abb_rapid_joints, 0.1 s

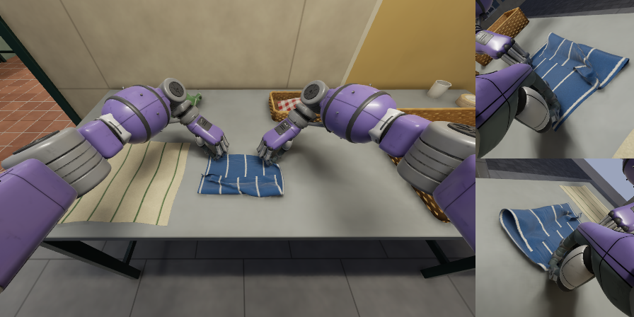R joints 102 27 -82 53 117 -80 -93, 565 -116 12, -1 3 -100, -37 93 3, 0, tips 17 49 117, 21 60 123, 4 58 121, -12 64 122. L joints 97 19 -67 46 104 -84 -90, 583 84 12, -1 -3 -100, 32 95 -3, 0, tips 17 -51 115, 20 -58 122, 4 -60 122, -12 -66 121. Torso joints 384. Base. Head 0 49. Camera 179 0 461, 66 0 -75, 0 -100 0
T_ROB_R: MoveAbsJ [101.7,27.1,-81.9,52.8,116.6,-79.8,-93.3], vmax, fine, tool0;
T_ROB_R: g_MoveTo 0.0;
T_ROB_R: Set_thumb [17.5,48.9,116.8];
T_ROB_R: Set_index [20.8,60.0,122.9];
T_ROB_R: Set_middle [4.3,57.6,120.9];
T_ROB_R: Set_ring [-12.4,64.5,121.9];
T_ROB_L: MoveAbsJ [97.2,19.4,-67.2,45.5,103.5,-83.6,-89.8], vmax, fine, tool0;
T_ROB_L: g_MoveTo 0.0;
T_ROB_L: Set_thumb [16.7,-51.4,115.4];
T_ROB_L: Set_index [20.1,-58.1,122.4];
T_ROB_L: Set_middle [4.1,-60.1,122.0];
T_ROB_L: Set_ring [-12.2,-66.2,121.3];
Set_torso [384.3];
Set_base [0.0,0.0,0.0];
Set_head [0.0,48.7];

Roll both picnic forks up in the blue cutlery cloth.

T_ROB_R: Set_thumb [19.0,64.4,108.9];
T_ROB_R: Set_index [20.4,42.6,116.4];
T_ROB_R: Set_middle [4.5,53.6,121.0];
T_ROB_R: Set_ring [-12.4,59.1,121.9];
T_ROB_L: MoveAbsJ [97.3,19.4,-67.1,45.7,103.5,-83.6,-89.6], vmax, fine, tool0;
T_ROB_L: g_MoveTo 12.6;
T_ROB_L: Set_thumb [15.2,-34.5,123.6];
T_ROB_L: Set_index [21.2,-61.6,124.9];
T_ROB_L: Set_middle [4.1,-63.9,125.0];
T_ROB_L: Set_ring [-12.2,-62.1,121.3];
Set_base [0.2,0.1,0.0];
Set_head [0.1,48.7];
